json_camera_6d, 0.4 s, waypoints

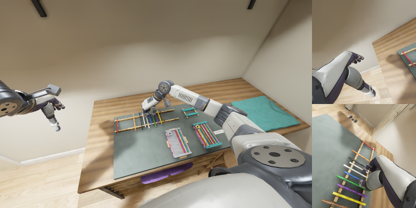R -42 72 717, 1 71 71, -98 14 -12, 10, tips 15 29 124, 15 64 126, 6 44 74, -10 40 66, -21 39 59. L -391 51 456, 0 70 71, 42 65 -64, 96, tips 15 12 123, 21 -106 124, 4 -106 125, -13 -107 122, -28 -104 102. Base. Camera 1430, 0 -70 -71
{"right": {"position": [-0.042, 0.072, 0.717], "rotation": [0.188, 0.695, -0.694, -0.982, 0.142, -0.124], "gripper": 0.010, "thumb": [0.015, 0.029, 0.124], "index": [0.015, 0.064, 0.126], "middle": [0.006, 0.044, 0.074], "ring": [-0.010, 0.040, 0.066], "little": [-0.021, 0.039, 0.059]}, "left": {"position": [-0.391, 0.051, 0.456], "rotation": [0.906, -0.301, 0.297, 0.423, 0.646, -0.636], "gripper": 0.096, "thumb": [0.015, 0.012, 0.123], "index": [0.021, -0.106, 0.124], "middle": [0.004, -0.106, 0.125], "ring": [-0.013, -0.107, 0.122], "little": [-0.028, -0.104, 0.102]}, "base": [0.000, 0.000, 0.000]}

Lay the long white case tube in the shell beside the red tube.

{"right": {"position": [-0.065, 0.067, 0.741], "rotation": [0.181, 0.700, -0.691, -0.983, 0.133, -0.124], "gripper": 0.000, "thumb": [0.016, 0.041, 0.121], "index": [0.017, 0.049, 0.122], "middle": [0.006, 0.044, 0.073], "ring": [-0.010, 0.040, 0.064], "little": [-0.021, 0.040, 0.059]}, "left": {"position": [-0.391, 0.051, 0.456], "rotation": [0.906, -0.302, 0.296, 0.423, 0.646, -0.636], "gripper": 0.096, "thumb": [0.015, 0.012, 0.123], "index": [0.021, -0.106, 0.124], "middle": [0.004, -0.106, 0.125], "ring": [-0.013, -0.107, 0.122], "little": [-0.028, -0.104, 0.102]}, "base": [0.000, 0.000, 0.000]}
